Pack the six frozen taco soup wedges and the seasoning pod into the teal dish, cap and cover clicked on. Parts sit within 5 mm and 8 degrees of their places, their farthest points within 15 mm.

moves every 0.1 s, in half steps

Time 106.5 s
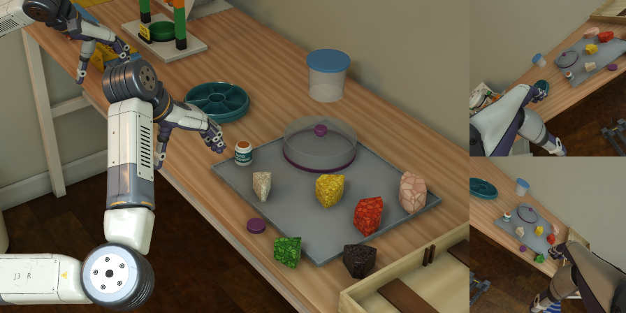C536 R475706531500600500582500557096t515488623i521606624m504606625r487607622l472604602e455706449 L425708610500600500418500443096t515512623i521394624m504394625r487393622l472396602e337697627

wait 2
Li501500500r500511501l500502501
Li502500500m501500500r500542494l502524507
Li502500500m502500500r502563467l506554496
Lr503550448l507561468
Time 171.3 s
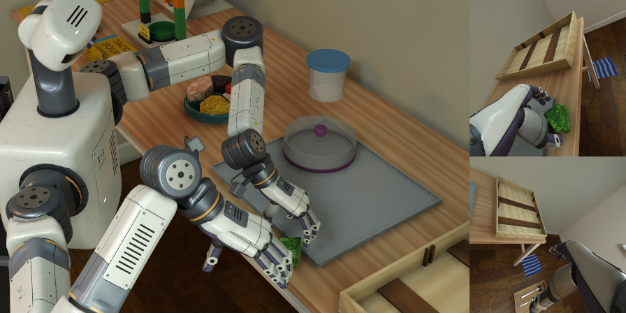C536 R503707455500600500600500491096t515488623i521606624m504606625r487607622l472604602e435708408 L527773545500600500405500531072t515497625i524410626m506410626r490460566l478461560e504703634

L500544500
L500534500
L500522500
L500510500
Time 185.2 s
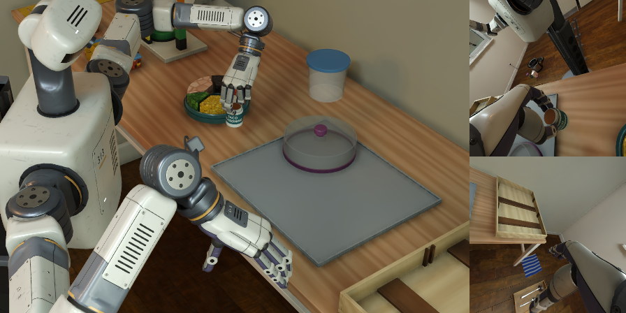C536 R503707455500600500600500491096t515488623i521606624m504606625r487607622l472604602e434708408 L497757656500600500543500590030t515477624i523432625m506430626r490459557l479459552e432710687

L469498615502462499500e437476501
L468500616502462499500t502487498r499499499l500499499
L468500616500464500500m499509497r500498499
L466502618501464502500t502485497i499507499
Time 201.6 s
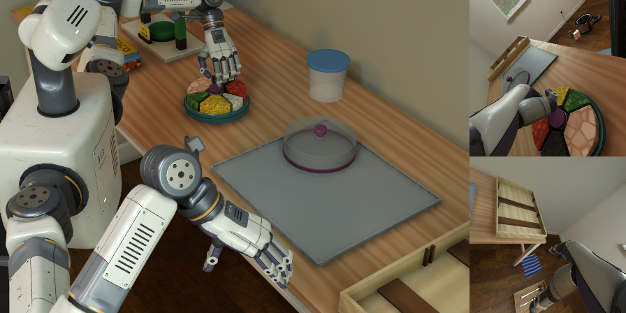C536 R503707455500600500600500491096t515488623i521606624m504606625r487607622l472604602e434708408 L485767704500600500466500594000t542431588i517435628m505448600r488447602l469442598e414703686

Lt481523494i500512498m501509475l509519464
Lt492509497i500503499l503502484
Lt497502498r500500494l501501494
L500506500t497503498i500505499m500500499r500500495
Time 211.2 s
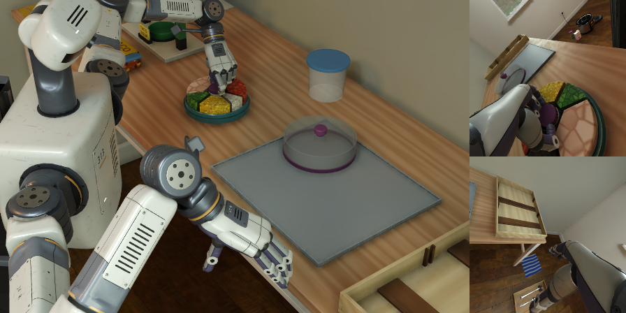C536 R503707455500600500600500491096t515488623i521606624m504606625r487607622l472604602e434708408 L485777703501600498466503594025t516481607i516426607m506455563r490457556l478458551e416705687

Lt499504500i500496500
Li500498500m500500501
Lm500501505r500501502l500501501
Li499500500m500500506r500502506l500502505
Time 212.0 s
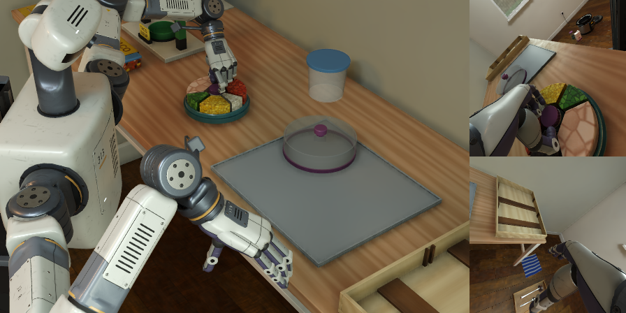C536 R503707455500600500600500491096t515488623i521606624m504606625r487607622l472604602e434708408 L485774703501600498466502594030t516484607i516422607m506456573r490459564l479461557e416704686

L500470500r500500502l500500502
L500482500r500500501l500500501
hold
hold
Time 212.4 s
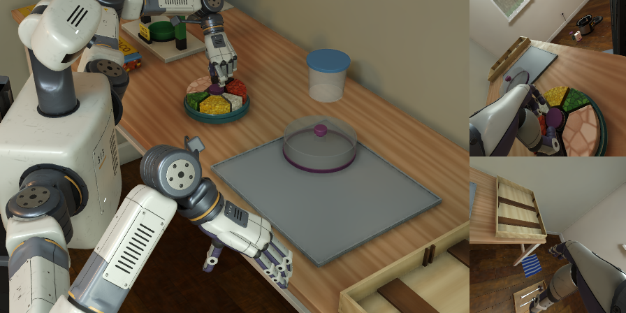C536 R503707455500600500600500491096t515488623i521606624m504606625r487607622l472604602e434708408 L485770703501600498466503594030t516484607i516421607m506457574r490460566l478461559e415704686

hold
Lt500500501i500500502
Lt501503506i500495508m500500508
Lt502511514i502485516m499492529
Lt500520515i504478514m499465546
Lt498522509i505480507m500443540
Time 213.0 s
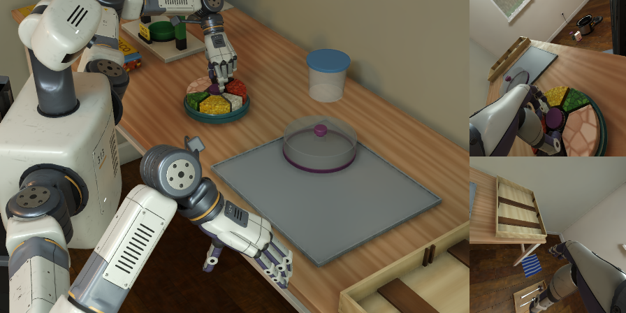C536 R503707455500600500600500491096t515488623i521606624m504606625r487607622l472604602e434708408 L485770703501600498466503594055t517496621i517405623m505448605r490460566l478461559e415704686

Lt500515502i503491501m501448520
Lt499507500i504497500m501472503
Lt500504499m501488499
Lm500495500
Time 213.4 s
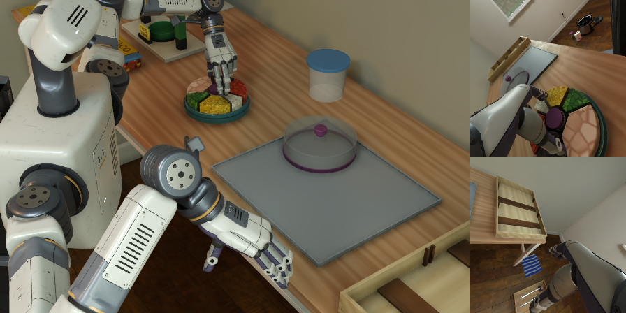C536 R503707455500600500600500491096t515488623i521606624m504606625r487607622l472604602e434708408 L485770703501600498466503594096t515512623i523395625m506397625r490460566l478461559e415704686

Lt500497501i501503501m500503500
L505490497t500484502i500512501m500513500
L510476493
L529466475i500510499m500512500
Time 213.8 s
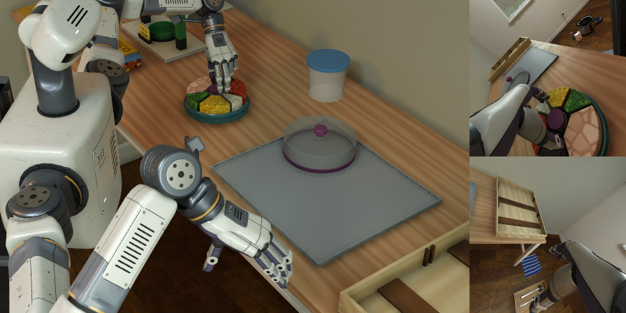C536 R503707455500600500600500491096t515488623i521606624m504606625r487607622l472604602e434708408 L486768703501600497466503594079t515499625i523406626m506405625r490460566l478461559e415704686

L552462456t500492499i501510499m500512500
L577468435t499490499i500512500m500512500
L588476427t499489499i500507500m500505500
L593488421t500495500i500506500m500505500
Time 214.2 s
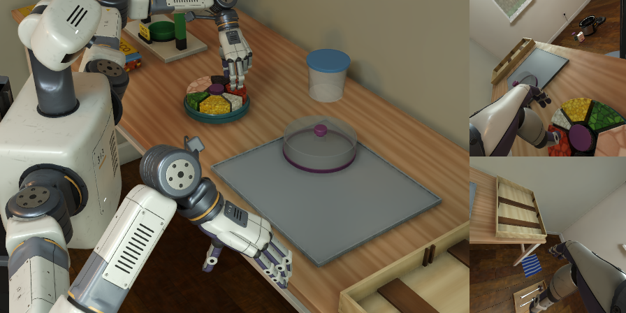C536 R503707455500600500600500491096t515488623i521606624m504606625r487607622l472604602e434708408 L497762692501600498466502594055t515488624i524418625m506418625r490460566l478461559e419705687

L593494421t500496500i500504500
L592498422502500499500i500502500
L592498422t500500501i500501500
L593498421t500498500i500501500m500501500
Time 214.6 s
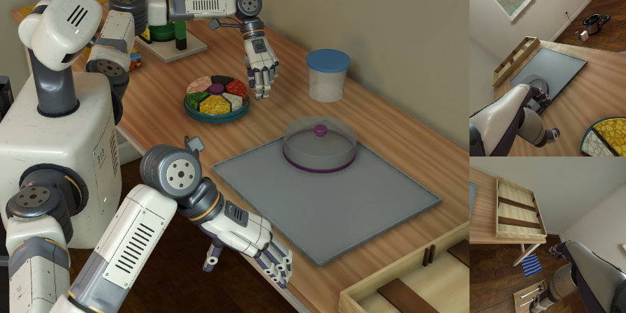C536 R503707455500600500600500491096t515488623i521606624m504606625r487607622l472604602e434708408 L514761678501600499466502594049t515485624i524421625m506421625r490460566l478461559e431709687

L593500421500500500500t500499500
L593500421t500499500
L592500422501500502500
L592500422
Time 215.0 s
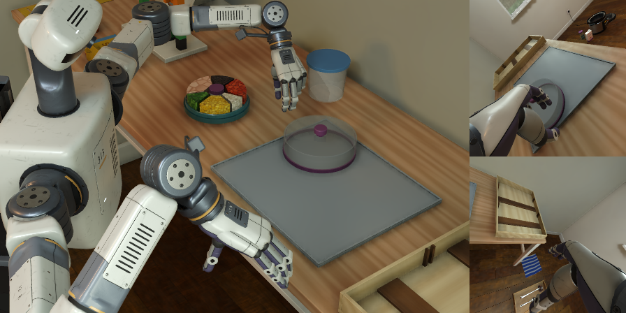C536 R503707455500600500600500491096t515488623i521606624m504606625r487607622l472604602e434708408 L532761663500600499466501594047t515484625i524422625m506422625r490460566l478461559e447716684

L592500422e591520469
L585500427502500499500
L577498435
L558500451
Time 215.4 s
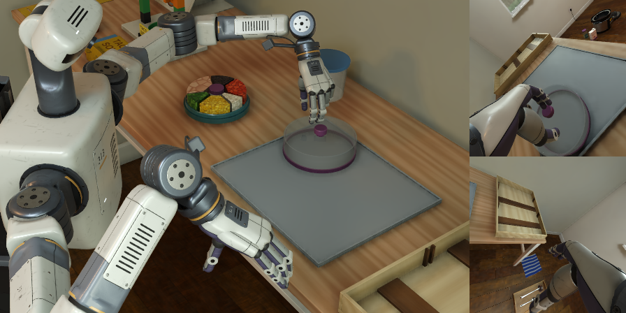C536 R504707455500600500600500491096t515488623i521606624m504606625r487607622l472604602e435708408 L548761649500600500466500594047t515484625i524422625m506422625r490460566l478461559e463719678

L542500465
L523500481
hold
hold
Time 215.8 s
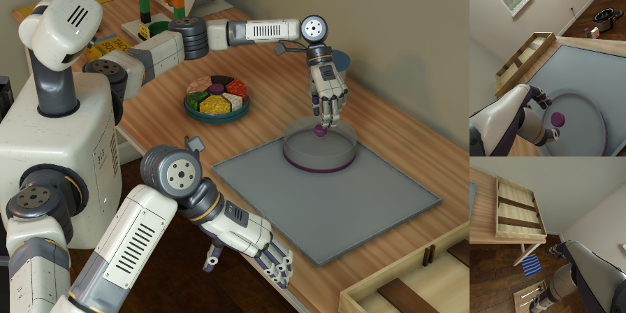C536 R504707455500600500600500491096t515488623i521606624m504606625r487607622l472604602e435708408 L554761644500600500466500594047t515484625i524422625m506422625r490460566l478461559e469720675

hold
L498514501
L498528501
L498540501
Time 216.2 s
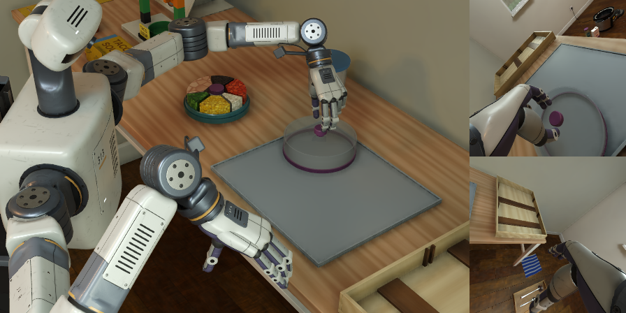C536 R503707455500600500600500491096t515488623i521606624m504606625r487607622l472604602e434708408 L554764644500600500466500594047t515484625i524422625m506422625r490460566l478461559e468721675

L498540501500502500500
L500532500
L499520498
L499510498
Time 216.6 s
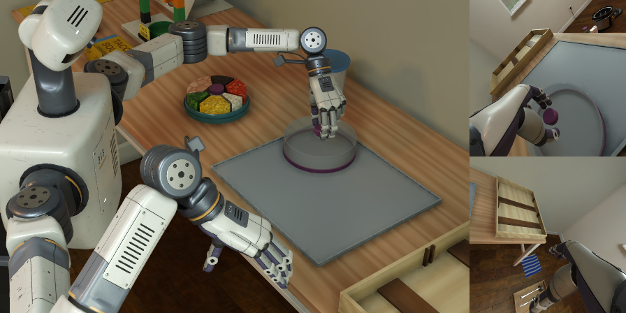C536 R503707455500600500600500491096t515488623i521606624m504606625r487607622l472604602e434708408 L553769644500600500467500594047t515484625i524422625m506422625r490460566l478461559e468723675

hold
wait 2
Lt500495500i500505500m500505500
hold
Lt500495500i500505500m500505500
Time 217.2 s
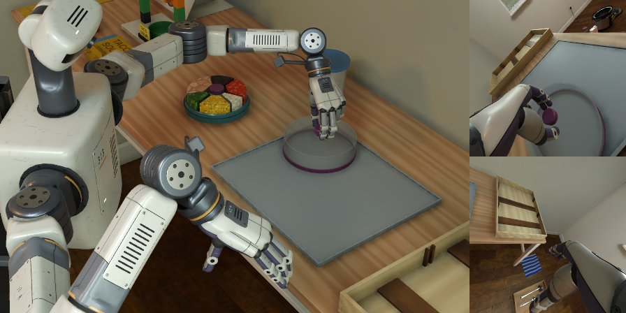C536 R503707455500600500600500491096t515488623i521606624m504606625r487607622l472604602e434708408 L553770644500600500467500594040t515481625i524426625m506426625r490460566l478461559e468723675

Lt500495500i500505500m500505500
Lt500495500i500504500m500505500
Lt500495500i500504500m500505500
Lt500495500i500505500m500505500
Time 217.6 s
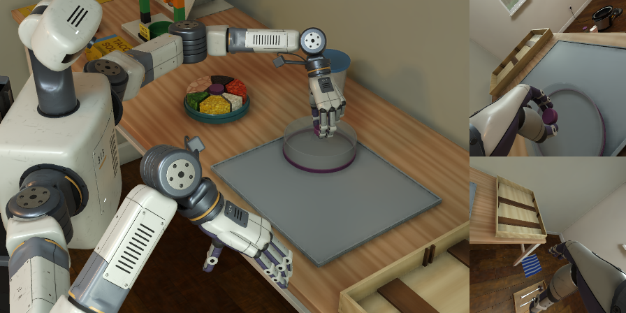C536 R503707455500600500600500491096t515488623i521606624m504606625r487607622l472604602e435708408 L553770644500600500467500594030t515476625i524431625m506431625r490460566l478461559e468723675

Lt500500499m500499500
Lt500497499i500501500m500501499
Lt502480495i499507498m500509497r500500499l501500499
Lt504464487i498515495m499516494r500500497l501500497
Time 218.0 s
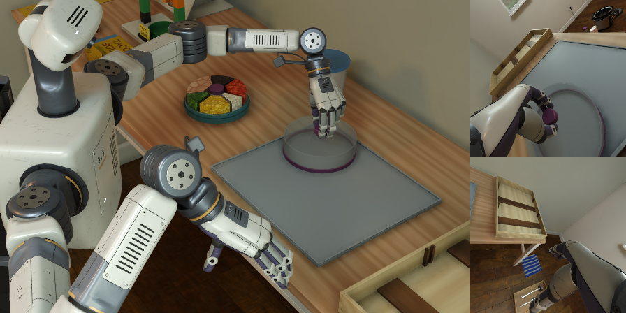C536 R503707455500600500600500491096t515488623i521606624m504606625r487607622l472604602e435708408 L553770644500600500467500594028t515475624i524433625m506432625r490460566l479461559e468723675

Lm499516494
L500490500t503467487i498516495m499517494r500500497l501500497
L498474501t503467486i498517494m500517493r500500497l501500498
L488450511t503467487l500500498
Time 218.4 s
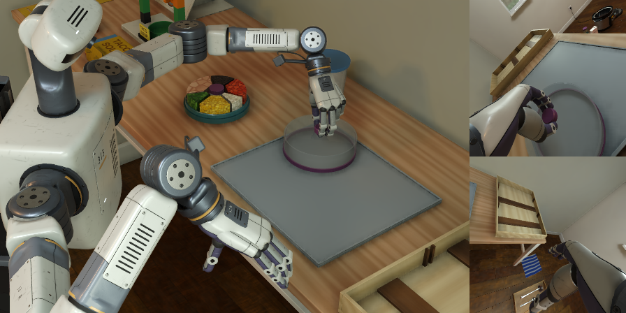C536 R503707455500600500600500491096t515488623i521606624m504606625r487607622l472604602e434708408 L553769644500600500467500594025t515473624i524433625m505432625r490460562l479461556e468723675

L468430528r500500497l500500498
L443426548t504465485i497518494m500518492l500500498
L422440566t505461482i496520493m499520491r500499497l500499498
L409462575t505457479i496522492m499522490l500499498
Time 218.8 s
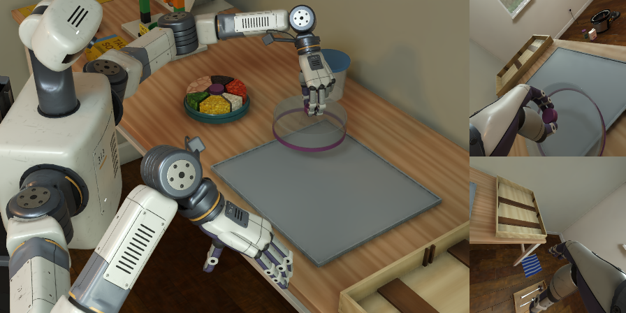C536 R503707455500600500600500491096t515488623i521606624m504606625r487607622l472604602e434708408 L545756652501600500467500594025t515473624i524433625m506432625r490460559l479460553e460718680

L403478581
L403488581r499499499l500499499
L402496583
L402498583
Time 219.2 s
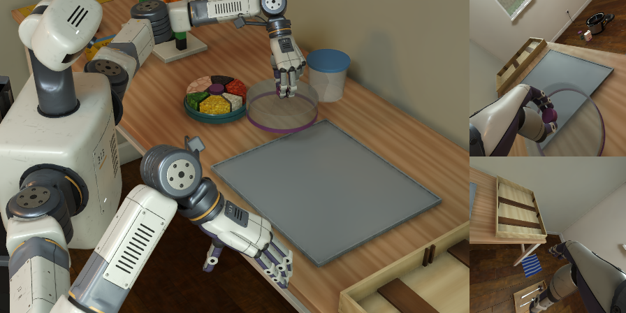C536 R504707455500600500600500491096t515488623i521606624m504606625r487607622l472604602e434708408 L527753667501600500467500594024t515472624i524433625m505433625r490459557l478459551e442714686

L402500583m500523489r500499499l500499499
L403500581e416472506
L403500581e422478501
L403500581e427482498
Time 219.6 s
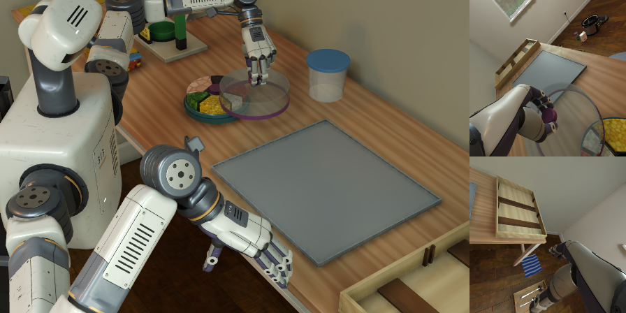C536 R503707455500600500600500491096t515488623i521606624m504606625r487607622l472604602e434708408 L509753682501600500467501594024t515472624i524433625m503433625r490458556l478458551e426708687

L403502584
L405504580501498502500
L414506572
L430510557
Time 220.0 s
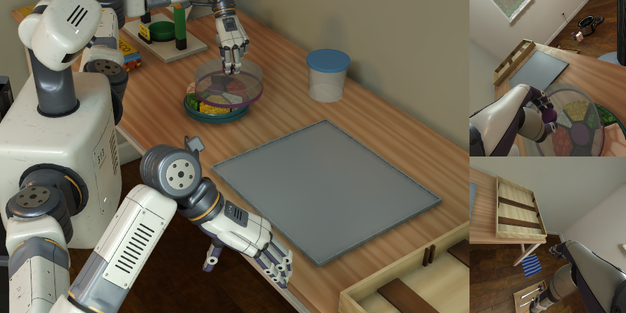C536 R503707455500600500600500491096t515488623i521606624m504606625r487607622l472604602e434708408 L491754697500600500466500594024t515472624i524433625m503433625r490458556l478458551e414705686

L455512540
L475510523
L490506510
hold
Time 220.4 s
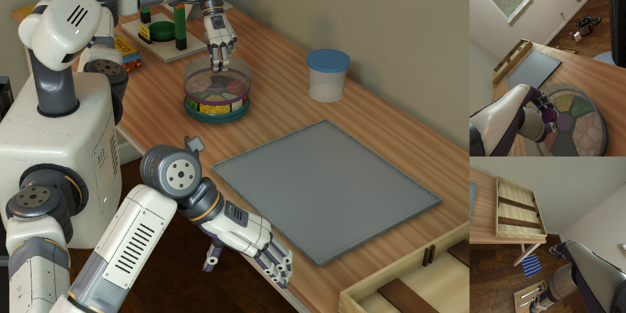C536 R503707455500600500600500491096t515488623i521606624m504606625r487607622l472604602e434708408 L485756703500600500466500594024t515472624i524433625m503433625r490458556l478458551e412704686

hold
Lt504458479i497523491r500499500
L500502500
L497518500
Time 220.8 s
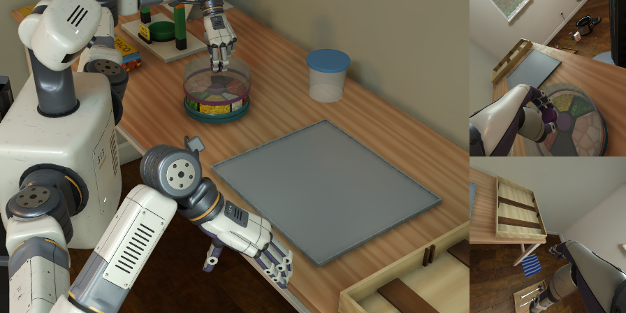C536 R503707455500600500600500491096t515488623i521606624m504606625r487607622l472604602e434708408 L484756703500600500466500594024t515472624i524433625m503433625r490457556l478458551e412704686

L496536501
L496546501
L498544501
L500536500
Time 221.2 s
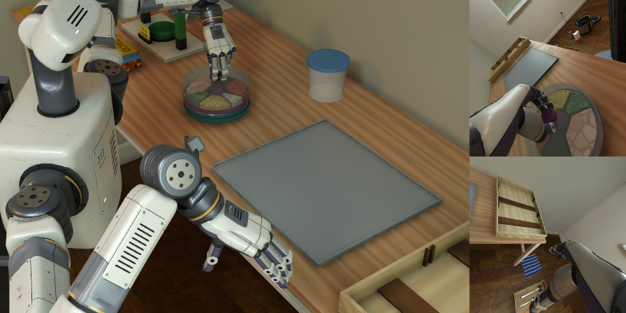C536 R503707455500600500600500491096t515488623i521606624m504606625r487607622l472604602e434708408 L484764703500600500466500594024t515472624i524433625m503433625r490457556l478458551e412704686

L500528500
L500520500
L500514500t503458479
hold
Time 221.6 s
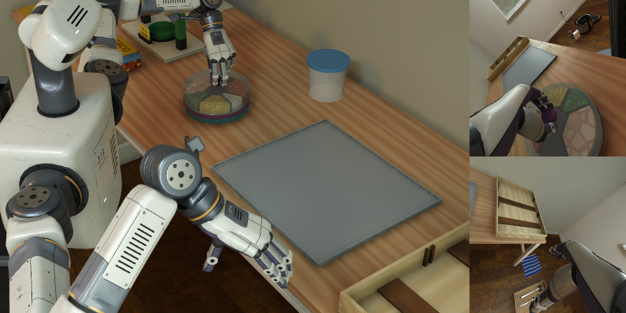C536 R503707455500600500600500491096t515488623i521606624m504606625r487607622l472604602e434708408 L484767703500600500466500594024t514472624i524434625m503433625r490457556l478458551e413705686

hold
L500508500
L500514500
L500522500
L500532500
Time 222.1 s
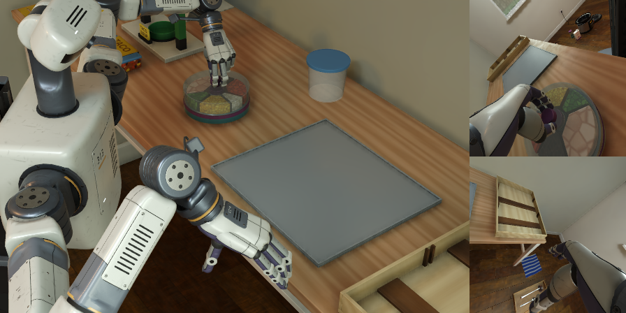C536 R503707455500600500600500491096t515488623i521606624m504606625r487607622l472604602e434708408 L484768703501600500466500594024t514473624i524435625m503434624r490457556l478458551e413705686

L500540500t507456478i497520492m502521491
L500548500
L501550502
L501552502
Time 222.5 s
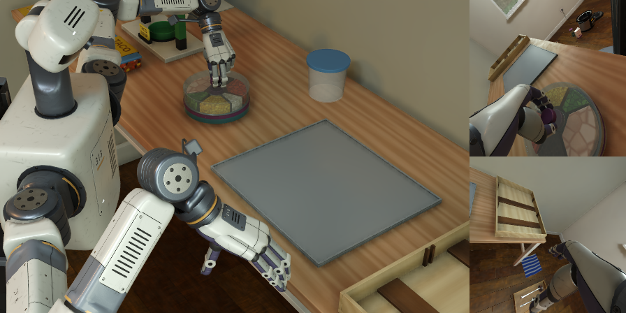C536 R503707454500600501600500491096t515488623i521606624m504606625r487607622l472604602e434707407 L484768703502600501465500594024t514474624i523436624m505434623r490457556l478458551e413705686

hold
hold
L500544503
L500536503
L500524503
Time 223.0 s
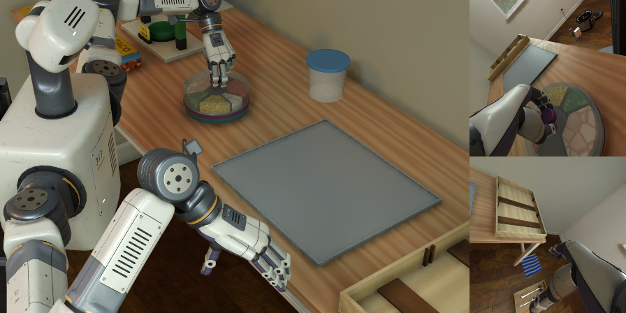C536 R503707454500600500600500491096t515488623i521606624m504606625r487607622l472604602e434708407 L484768703502600501465499594024t514474624i523435624m505434623r490457556l478458551e413705686

L500514503
L498506501
L498498501
L500496500
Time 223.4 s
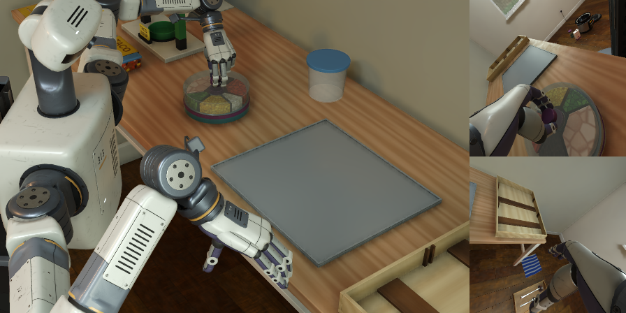C536 R503707455500600500600500491096t515488623i521606624m504606625r487607622l472604602e434708408 L484768703500600500466500594024t515473624i524434624m505433625r490457556l478458551e412705686

L499496498
L499496498
hold
L499496498
hold
Lt505457479i497521492m500522490
Lt502476493i498511497m500512496
Lt501500500i500501500m501500500
Lt500502500i500498500m501498500
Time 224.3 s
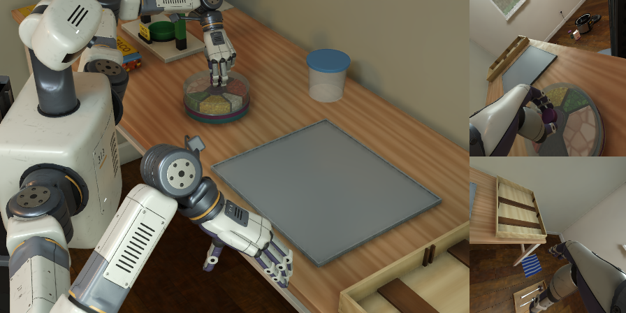C536 R504706455500600500600500491096t515488623i521606624m504606625r487607622l472604602e434708408 L484768703500600500466500594025t515474624i524433625m504433625r490457556l478458551e412705686

Lt500503500i500496500m500496500
Lt500510499i500489500m500490500r500501502l500501501
Lt500511499i500489500m501489499r500500504l501503503
Lt500507500i500495500m501494500r500501504l500501504
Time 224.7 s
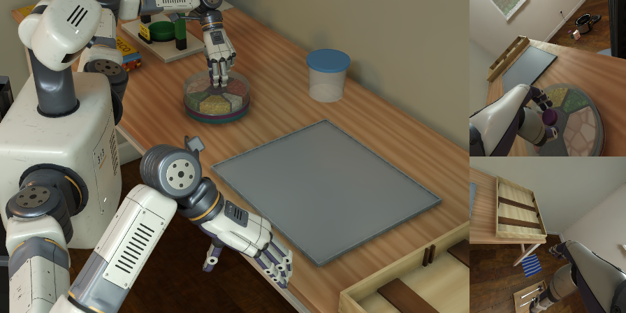C536 R503706455500600500600500491096t515488623i521606624m504606625r487607622l472604602e434708408 L484767703500600500466500594045t515483624i524423625m505423625r490458558l478460552e412705686

Lt500501500m501499500r500503504l500501503
L500494500r500502504l501501506
L500478500r500501505
L498450497
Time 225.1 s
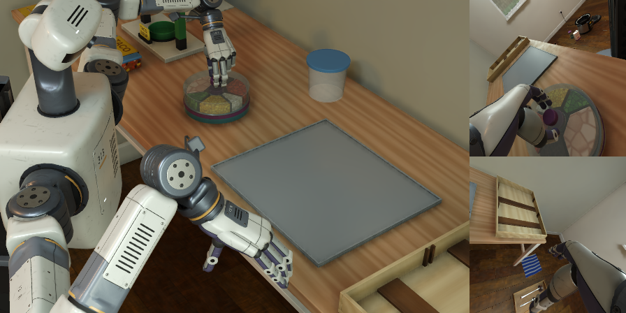C536 R503707455500600500600500491096t515488623i521606624m504606625r487607622l472604602e434708408 L484766703500600500466500594047t515485624i524423625m506422625r490460563l479461557e412704686

L495422489
L483408470r500500501
L469412446
L458432427
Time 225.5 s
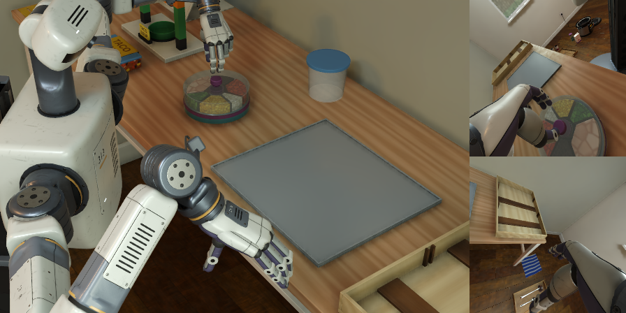C536 R504707455500600500600500491096t515488623i521606624m504606625r487607622l472604602e434708408 L482753700500600500466500594047t515484624i524423625m506422625r490460566l479461559e406702684

L453458420
L460478430
L471492449
L483500470
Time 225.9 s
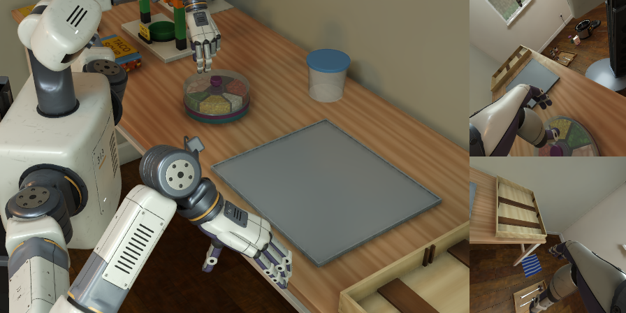C536 R503707455500600500600500491096t515488623i521606624m504606625r487607622l472604602e434708408 L474744685500600501466499594047t515484624i524423625m506422625r490460566l479461559e394699680

hold
L498502497
hold
hold
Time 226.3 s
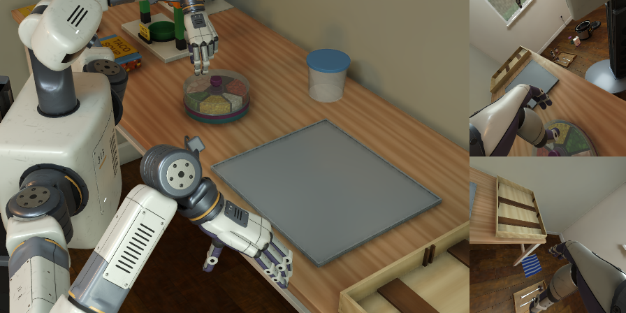C536 R503707455500600500600500491096t515488623i521606624m504606625r487607622l472604602e434708408 L473745684500600500466500594047t515484624i524423625m506422625r490460566l479461559e393699680

hold
hold
hold
hold
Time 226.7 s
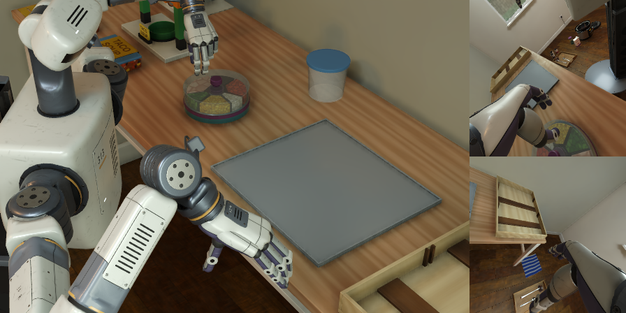C536 R503707455500600500600500491096t515488623i521606624m504606625r487607622l472604602e434708408 L473745684500600500466500594047t515484624i524423625m506422625r490460566l479461559e393699680

hold
hold
hold
hold
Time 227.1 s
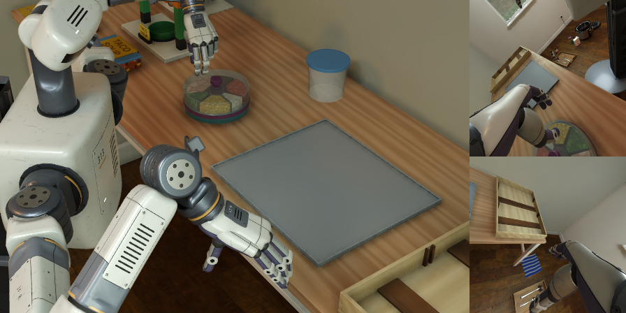C536 R503707455500600500600500491096t515488623i521606624m504606625r487607622l472604602e434708408 L473745684500600500466500594047t515484624i524423625m506422625r490460566l479461559e393699680

done
